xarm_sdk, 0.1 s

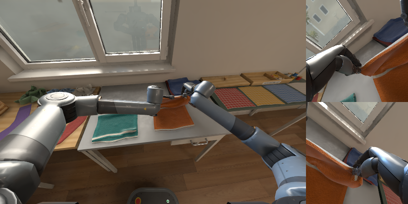R 672 -217 911, 26 4 -96, 96 12 27, 1, tips 17 38 125, 24 56 126, 6 54 126, -13 48 121. L 642 -10 912, 27 4 -96, -96 -11 -27, 0, tips 14 -38 125, 24 -54 126, 6 -56 126, -13 -48 121. Base. Head 0 45. Camera 131 0 1379, 71 0 -71, 0 -100 0
right.set_servo_cartesian([672.2, -216.7, 911.5, 164.4, -0.7, 97.1])
right.set_gripper_position(10)
right.move_thumb(17.0, 37.8, 124.7)
right.move_index(24.3, 56.2, 125.9)
right.move_middle(5.6, 54.5, 125.6)
right.move_ring(-12.7, 48.0, 120.9)
left.set_servo_cartesian([642.4, -10.1, 911.7, -164.1, 0.3, -83.6])
left.set_gripper_position(4)
left.move_thumb(13.8, -38.2, 124.8)
left.move_index(24.1, -54.5, 126.0)
left.move_middle(5.6, -55.8, 125.8)
left.move_ring(-12.6, -47.8, 121.2)
base.move(0.0, 0.0, 0.0)
head.move(-0.1, 45.0)

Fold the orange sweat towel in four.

right.set_servo_cartesian([652.0, -222.8, 897.1, 166.0, -0.4, 97.5])
right.set_gripper_position(0)
right.move_thumb(19.2, 63.2, 114.6)
right.move_index(23.3, 41.4, 120.2)
right.move_middle(5.6, 46.4, 121.5)
right.move_ring(-12.2, 48.4, 121.3)
left.set_servo_cartesian([619.2, -16.1, 898.4, -165.6, 0.4, -83.1])
left.set_gripper_position(0)
left.move_thumb(19.0, -64.1, 115.2)
left.move_index(23.3, -39.1, 120.1)
left.move_middle(5.6, -46.3, 121.3)
left.move_ring(-13.1, -48.1, 121.1)
head.move(-0.2, 45.1)
